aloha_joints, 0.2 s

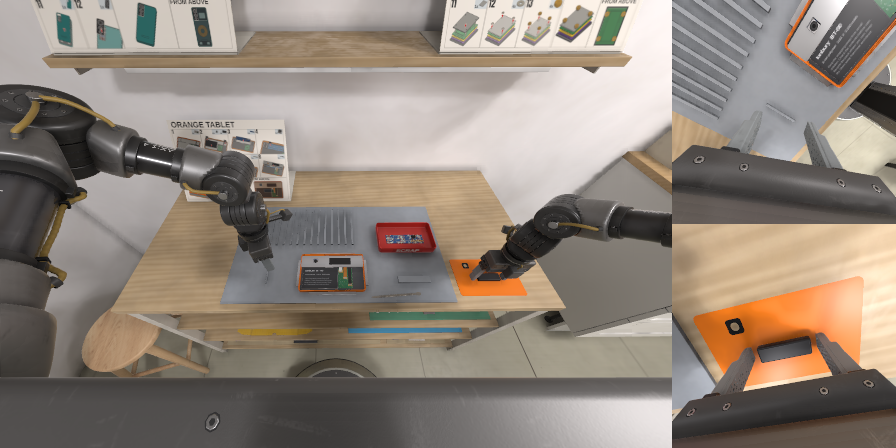R joints 87 62 -123 99 -55 -7 -55, 428 -479 14, 0 0 -100, 1 -100 0, 86. L joints 97 26 -120 116 -63 -6 -72, 447 196 101, 1 0 -100, -94 -35 -1, 60. Torso joints 778. Base. Head 0 52. Camera 125 0 666, 61 0 -79, 0 -100 0
[1.701, 0.460, -2.089, 2.031, -1.100, -0.099, -1.262, 0.54, 1.520, 1.080, -2.149, 1.725, -0.959, -0.114, -0.963, 0.78, 0.778, 0.000, 0.000, 0.000, 0.000, 0.908]

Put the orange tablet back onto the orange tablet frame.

[1.732, 0.549, -2.097, 2.082, -1.122, -0.097, -1.238, 0.54, 1.521, 1.083, -2.149, 1.724, -0.961, -0.111, -0.966, 0.41, 0.777, 0.000, 0.000, 0.000, 0.000, 0.908]
